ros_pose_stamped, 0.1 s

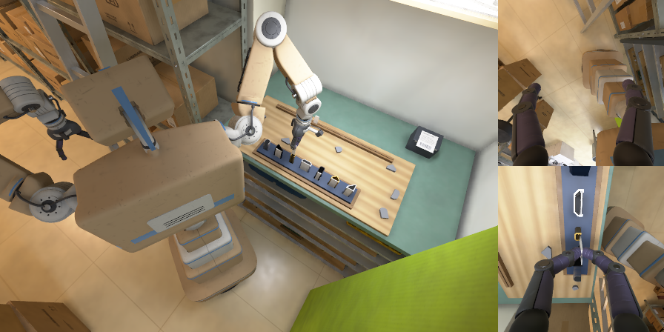R 17 -516 174, -1 3 -100, -47 88 3, 0, tips 0 -6 145, 0 7 146. L 318 258 255, 0 0 -100, 0 -100 0, 126, tips 0 75 146, 0 -74 147. Base. Camera -431 -65 979, 47 -24 -85, -45 -89 0
right_pose: {position: {x: 0.0166, y: -0.5162, z: 0.1735}, orientation: {x: 0.240, y: -0.971, z: -0.015, w: 0.003}}
right_gripper: {position: 0.0000}
right_thumb: {thumb_x: 0.0000, thumb_y: -0.0064, thumb_z: 0.1454}
right_index: {index_x: 0.0000, index_y: 0.0073, index_z: 0.1462}
left_pose: {position: {x: 0.3176, y: 0.2580, z: 0.2550}, orientation: {x: 1.000, y: 0.000, z: -0.001, w: 0.000}}
left_gripper: {position: 0.1261}
left_thumb: {thumb_x: 0.0000, thumb_y: 0.0746, thumb_z: 0.1460}
left_index: {index_x: 0.0000, index_y: -0.0740, index_z: 0.1466}
base: {forward: 0.0000, left: 0.0000, turn_left: 0.000}

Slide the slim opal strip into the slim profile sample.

right_pose: {position: {x: 0.0160, y: -0.5160, z: 0.1697}, orientation: {x: 0.240, y: -0.971, z: -0.016, w: 0.004}}
right_gripper: {position: 0.0002}
right_thumb: {thumb_x: 0.0000, thumb_y: 0.0074, thumb_z: 0.1382}
right_index: {index_x: 0.0000, index_y: -0.0138, index_z: 0.1350}
left_pose: {position: {x: 0.3176, y: 0.2578, z: 0.2551}, orientation: {x: 1.000, y: 0.001, z: 0.000, w: -0.001}}
base: {forward: 0.0001, left: 0.0001, turn_left: 0.000}
